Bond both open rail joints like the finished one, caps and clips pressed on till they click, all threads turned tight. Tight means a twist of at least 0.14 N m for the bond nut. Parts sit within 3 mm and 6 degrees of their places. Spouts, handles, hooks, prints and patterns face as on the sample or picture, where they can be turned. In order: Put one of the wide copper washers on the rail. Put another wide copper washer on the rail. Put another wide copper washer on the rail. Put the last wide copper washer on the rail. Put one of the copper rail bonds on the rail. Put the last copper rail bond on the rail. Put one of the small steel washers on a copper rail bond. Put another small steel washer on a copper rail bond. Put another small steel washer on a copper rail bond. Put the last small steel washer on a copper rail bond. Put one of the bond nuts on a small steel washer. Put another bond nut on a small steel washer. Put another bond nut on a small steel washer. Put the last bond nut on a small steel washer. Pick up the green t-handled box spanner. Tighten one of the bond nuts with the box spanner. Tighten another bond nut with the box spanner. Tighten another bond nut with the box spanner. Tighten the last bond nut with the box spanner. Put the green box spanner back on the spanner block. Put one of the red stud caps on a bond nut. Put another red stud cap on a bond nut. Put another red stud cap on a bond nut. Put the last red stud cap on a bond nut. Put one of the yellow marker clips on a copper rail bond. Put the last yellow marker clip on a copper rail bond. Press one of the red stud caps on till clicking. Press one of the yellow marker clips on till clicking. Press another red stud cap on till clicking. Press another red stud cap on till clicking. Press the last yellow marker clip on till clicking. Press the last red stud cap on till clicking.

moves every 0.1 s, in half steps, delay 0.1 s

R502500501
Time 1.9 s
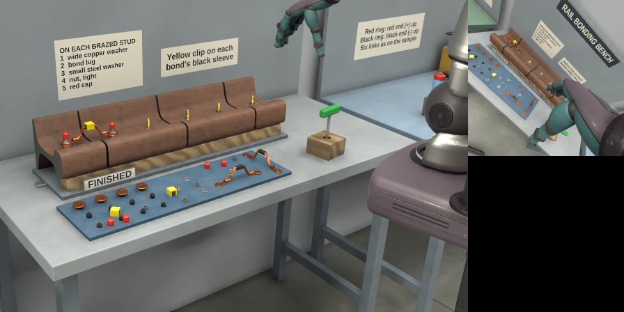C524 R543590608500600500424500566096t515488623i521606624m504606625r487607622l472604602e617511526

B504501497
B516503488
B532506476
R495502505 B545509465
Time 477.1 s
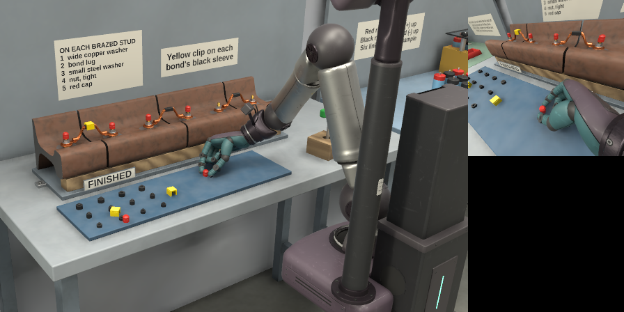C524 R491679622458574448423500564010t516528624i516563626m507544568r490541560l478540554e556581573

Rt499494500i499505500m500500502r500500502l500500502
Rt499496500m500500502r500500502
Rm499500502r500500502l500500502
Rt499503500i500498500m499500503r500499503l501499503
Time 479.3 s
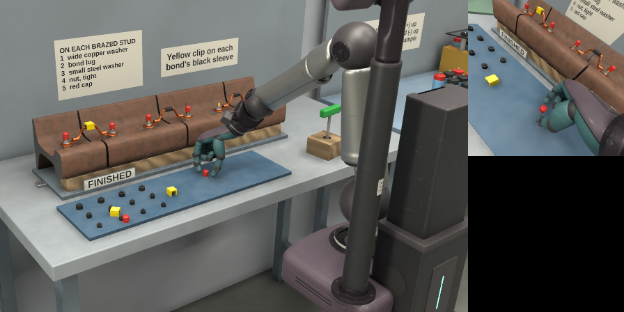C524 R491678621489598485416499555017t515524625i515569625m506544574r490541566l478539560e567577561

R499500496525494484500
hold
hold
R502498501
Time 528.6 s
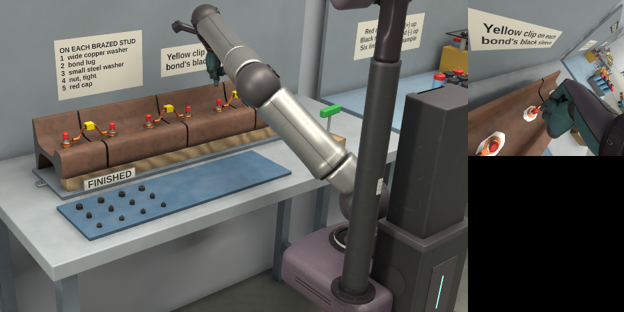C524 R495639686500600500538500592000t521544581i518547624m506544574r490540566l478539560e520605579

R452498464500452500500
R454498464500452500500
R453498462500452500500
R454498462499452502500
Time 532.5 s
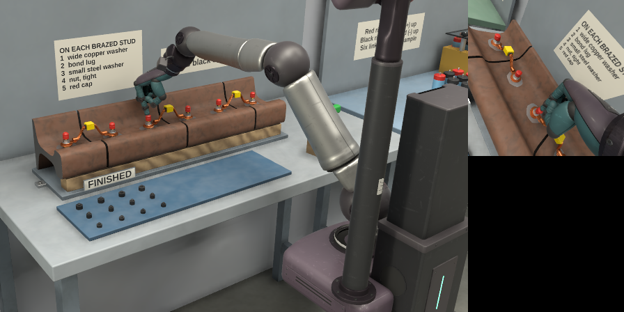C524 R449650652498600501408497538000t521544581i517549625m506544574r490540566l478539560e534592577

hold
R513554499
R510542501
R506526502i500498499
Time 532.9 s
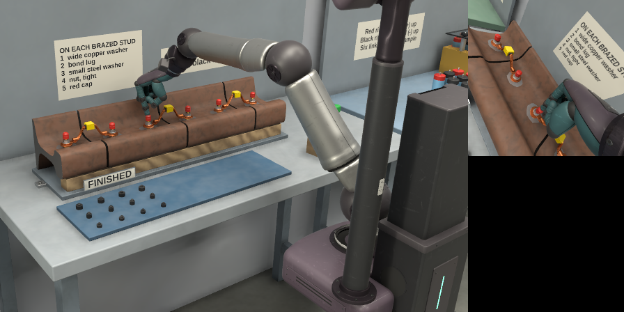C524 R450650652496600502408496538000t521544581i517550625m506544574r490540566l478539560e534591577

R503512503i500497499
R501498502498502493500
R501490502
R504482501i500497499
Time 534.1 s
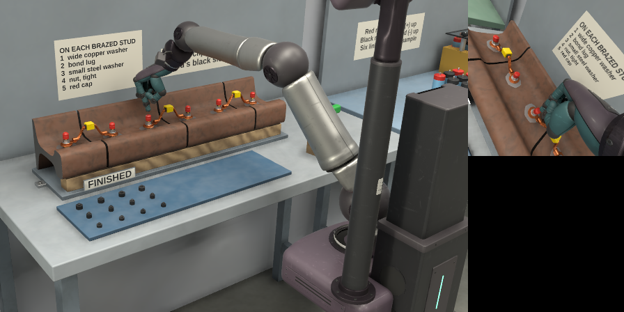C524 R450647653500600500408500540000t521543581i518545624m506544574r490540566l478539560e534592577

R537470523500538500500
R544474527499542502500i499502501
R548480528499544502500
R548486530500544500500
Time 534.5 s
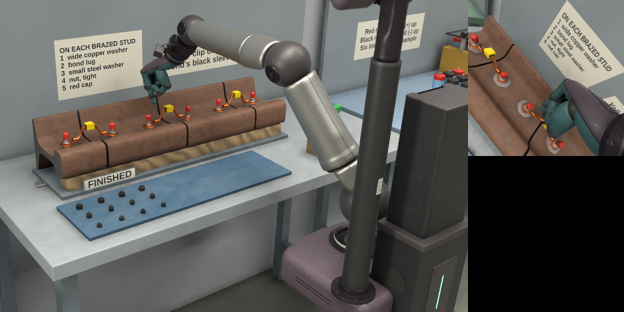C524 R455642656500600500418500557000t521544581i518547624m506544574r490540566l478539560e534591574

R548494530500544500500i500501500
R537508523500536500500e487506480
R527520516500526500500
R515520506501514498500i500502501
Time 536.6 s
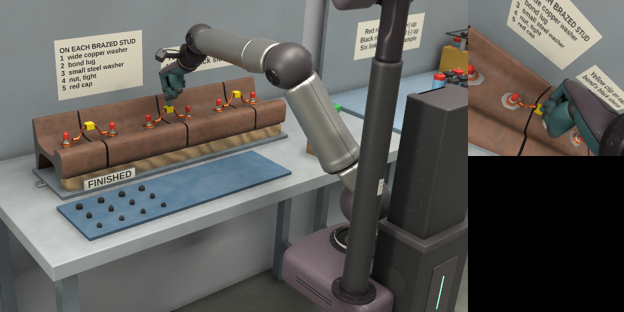C524 R464646662497600502440496580000t521543581i518546624m506544574r490540566l478539560e534590568

hold
R507540496
R505526497i499503501
R502512501i499503501
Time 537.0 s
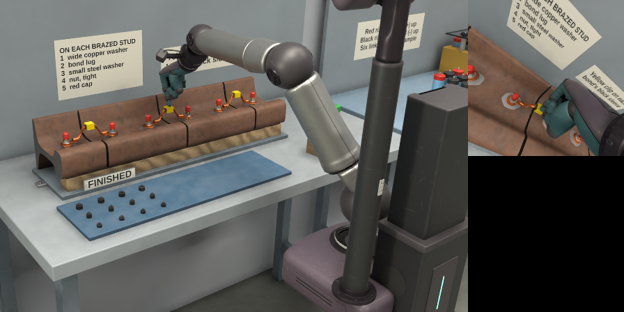C524 R464646661497600502439496580000t521543581i517547624m506544574r490540566l478539560e534590568

R501498502
R501488502i499504501
R502482501
R502480501i499503501
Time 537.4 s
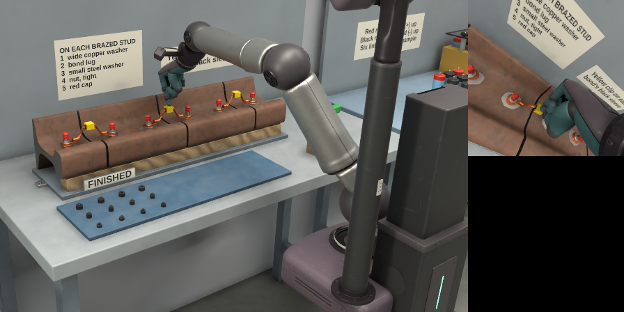C524 R463646662500600500439500579000t521544581i517547624m506544574r490540566l478539560e533591569

Ri500502501
Ri500501500
Ri500499500
hold
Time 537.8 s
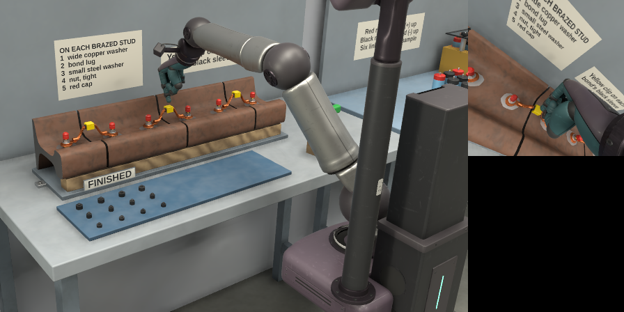C524 R463643662500600500439500579000t521544581i517548625m506544574r490540566l478539560e533591569

hold
R509490505500490500500
R518482511500478500500
R529482523500468500500
R538488529499462502500
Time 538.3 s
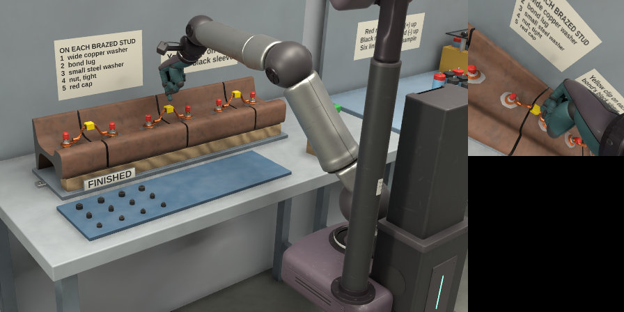C524 R465642663500600500434500575000t521544581i517548625m506544574r490540566l478539560e534590570

R541498532499458502500
R541504532499456502500
R541512532502454501500
R537518531502456501500e515508550
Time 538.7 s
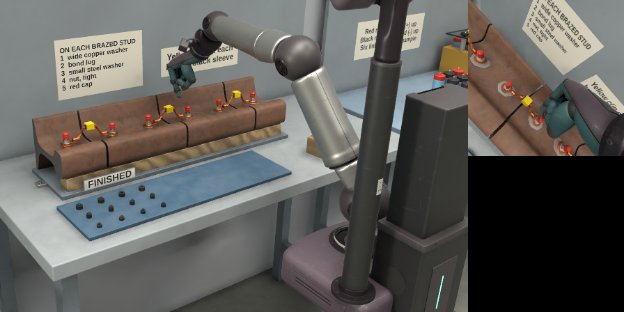C524 R471642668500600500418500557000t521544581i517548625m506544574r490540566l478539560e540589578

R528528525500464500500
R519532514499474502500
R511526505
hold
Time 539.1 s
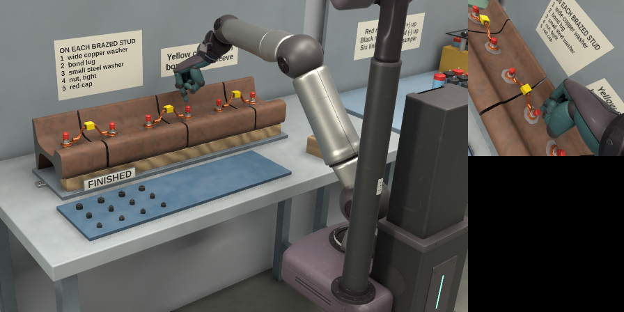C524 R475646672500600500408500540000t521544581i517548625m506544574r490540566l478539560e542590585

R504502499500498500500
hold
R502498501
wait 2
R502502501
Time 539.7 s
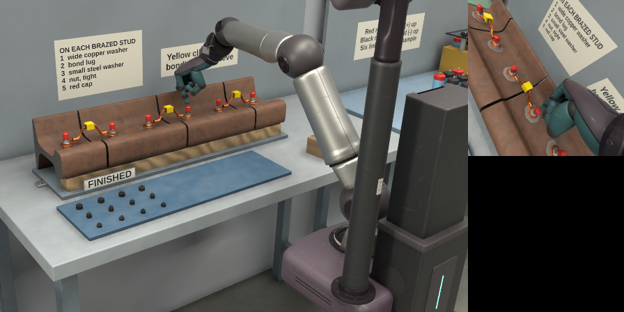C524 R475647672500600500408500538000t521544581i517548625m506544574r490540566l478539560e542590586

R502504501
R502508499
R502512499
R504514499
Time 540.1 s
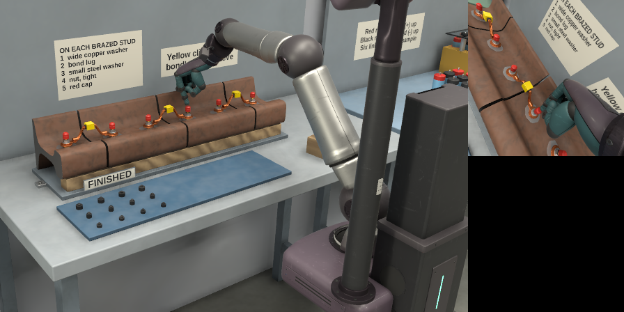C524 R475649672500600500408500538000t521544581i517548625m506544574r490540566l478539560e542590586

R506518500
R509524498
R511532499
R511540497i500499500
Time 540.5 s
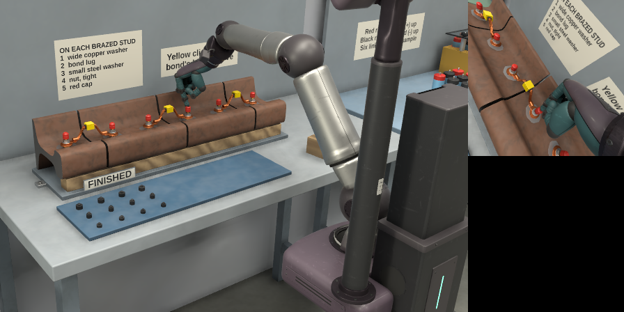C524 R475650672499600501408498538000t521544581i517549625m506544574r490540566l478539560e543590586

R513546497
R513552497497500495500
R513556497
Ri500499500
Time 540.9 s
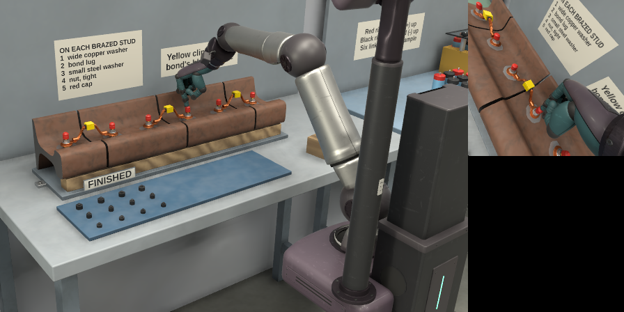C524 R475650672497600502408496538000t521544581i517549625m506544574r490540566l478539560e543589586

R513554497
R511542499i500498499
R506526500i501496499
R504512501
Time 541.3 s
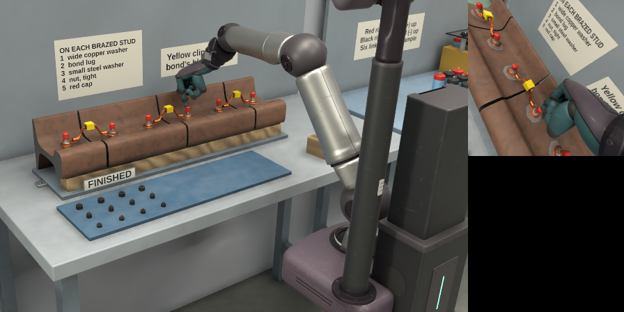C524 R475650672497600502408496538000t521544581i517551625m506544574r490540566l478539560e543589586

R502498501i501494498
R502488501
R502482499
R502482499i501496499
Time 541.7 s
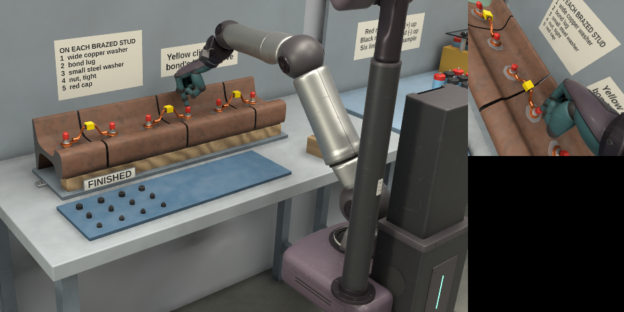C524 R475649672500600500408500538000t521544581i517548624m506544574r490540566l478539560e543590587

Ri500499500
Ri500502501
hold
hold
R509486505
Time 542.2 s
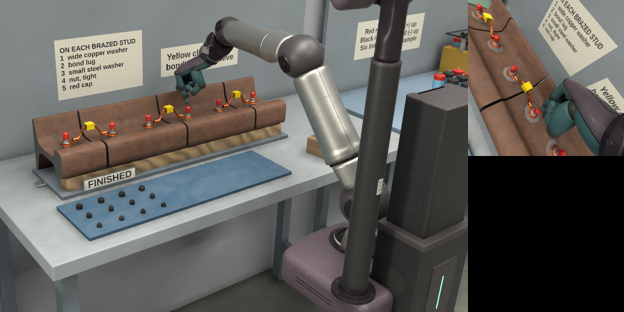C524 R475647672500600500408500538000t521544581i518547624m506544574r490540566l478539560e543590586

R518472511
R538466527
R559470541e510506524
R574484554
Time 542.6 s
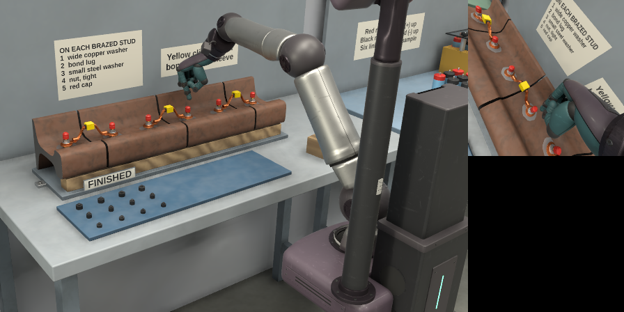C524 R477644674500600500408500538000t521544581i518547624m506544574r490540566l478539560e544590587

R581494560
R581506560
R576516556
R557528541
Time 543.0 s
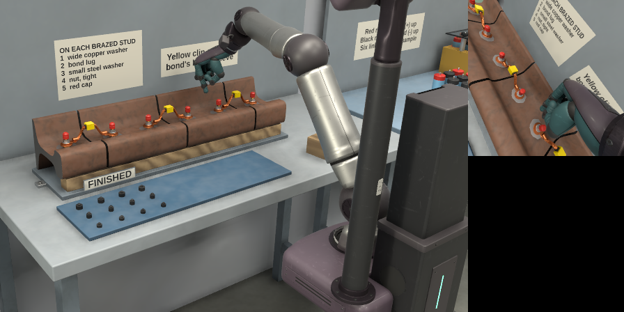C524 R490642683500600500408500538000t521544581i518547624m506544574r490540566l478539560e547591593

R537532525
R516524509
hold
hold
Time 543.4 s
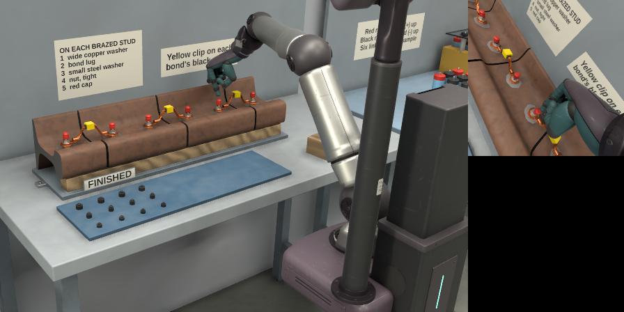C524 R497647689500600500408500538000t521544581i518547624m506544574r490540566l478539560e549592597

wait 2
R501500498
R501502498
R501506498
R502510499
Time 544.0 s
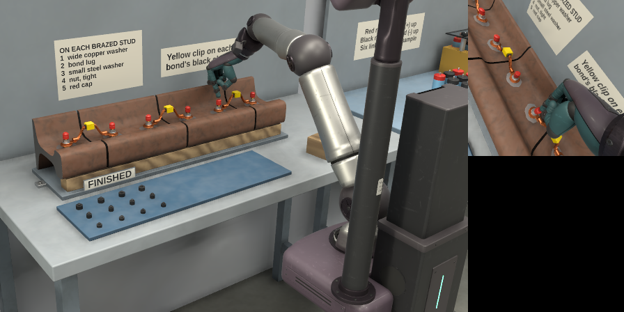C524 R497648689500600500408500538000t521544581i518547624m506544574r490540566l478539560e549592597

R502516499
R505518497
R507522498i499501500
R511530499
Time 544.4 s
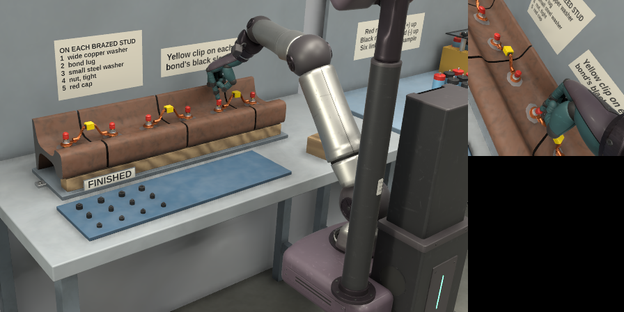C524 R497649689500600500408500538000t521544581i518547624m506544574r490540566l478539560e549592597

R511538499
R513546497i499502501
R515550498i499502501
R515554498
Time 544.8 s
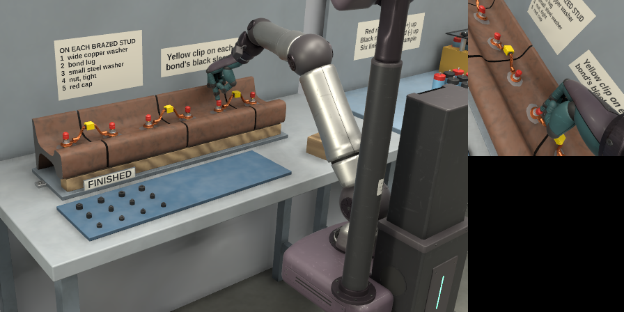C524 R497650689498600502408498538000t521544581i517547624m506544574r490540566l478539560e549592597

hold
R513554499
R510542501i500499500
R506528502
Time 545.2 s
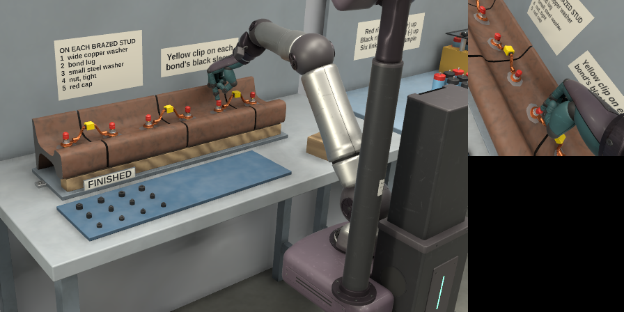C524 R497650688497600503408496538000t521544581i517549625m506544574r490540566l478539560e549592596

R503512503
R501498502
R502488501
R504482499
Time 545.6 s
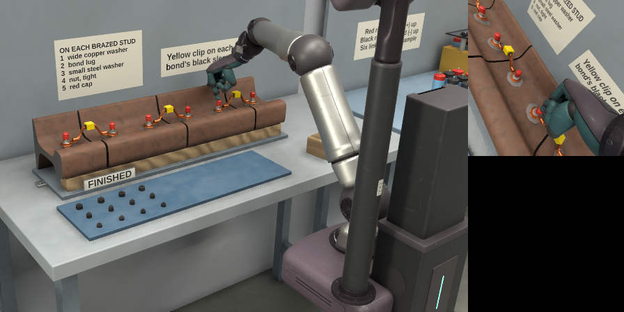C524 R497650689499600501408499538000t521544581i517548624m506544574r490540566l478539560e549592597

R502482499
R502486499
hold
hold
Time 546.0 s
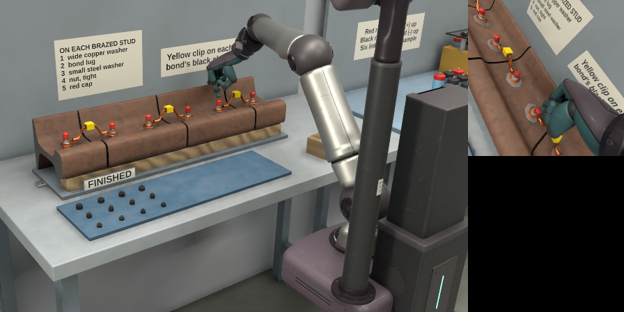C524 R497648689500600500408500538000t521544581i517547624m506544574r490540566l478539560e549592597

hold
R508486502500510500500e491498493
R516474509500522500500
R527468516500532500500
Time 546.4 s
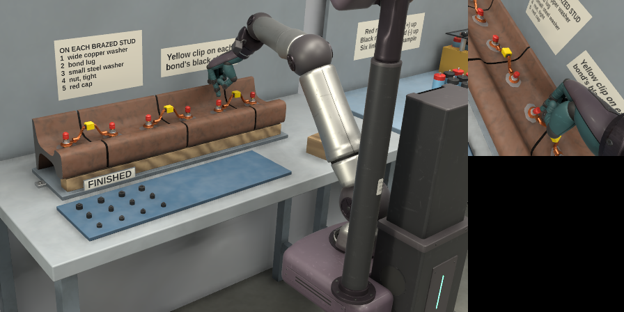C524 R498646689500600500409500541000t521544581i517547624m506544574r490540566l478539560e549592597

R538470521500540500500
R542476526500542500500
R546480528500544500500
R550486531500544500500
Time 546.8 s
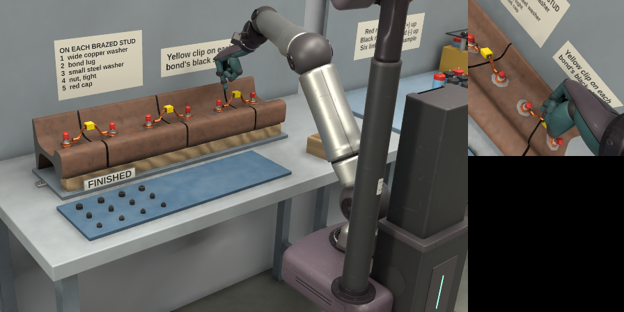C524 R503642693500600500420500560000t521544581i517547624m506544574r490540566l478539560e548591594

R548494528500544500500
R537508523502536501500
R525520515502526501500
R514520508
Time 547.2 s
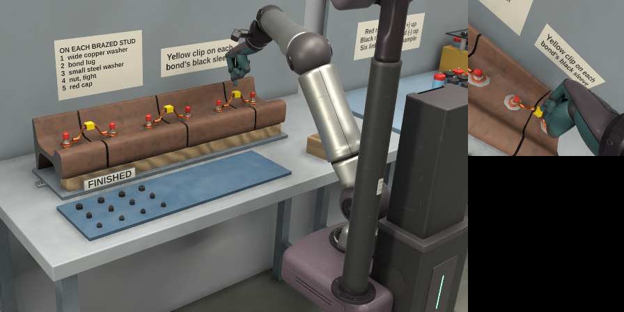C524 R510641697500600500436500577000t521544581i517547624m506544574r490540566l478539560e548590592

R506512502500506500500
hold
hold
hold
R502502499
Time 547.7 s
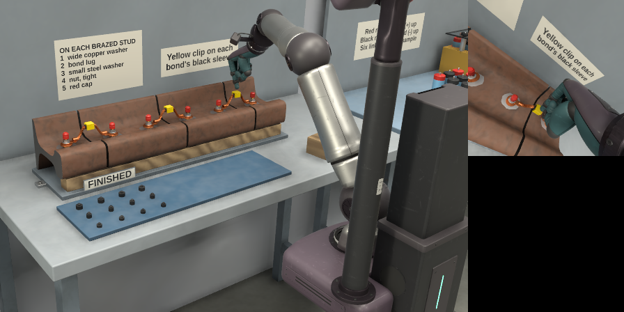C524 R511644698500600500439500580000t521544581i517547624m506544574r490540566l478539560e547590591

R502504499
R502508499
R502510499
R502514499
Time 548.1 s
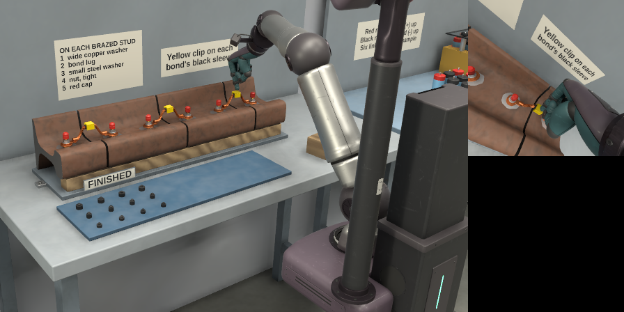C524 R511645698500600500439500580000t521544581i517547624m506544574r490540566l478539560e547590591

R505518497
R505522495
R508530494
R508538494499500498500
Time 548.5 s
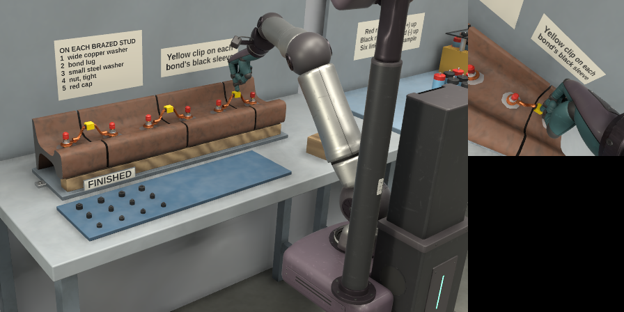C524 R511646698499600501439499579000t521544581i517547624m506544574r490540566l478539560e547590591

R508546494i500502501
R510552493
R510556493
hold
